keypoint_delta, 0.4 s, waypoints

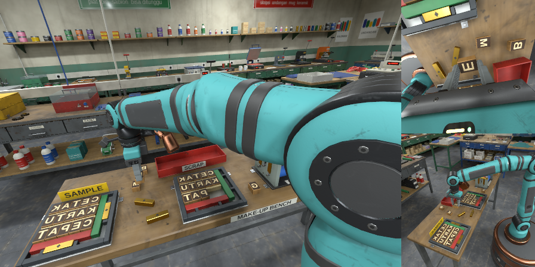R -239 391 516, 0 100 0, -30 0 96, 41. Camera 498, -2 43 90, 100 5 0

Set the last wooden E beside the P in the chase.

R631508491499501506504501492
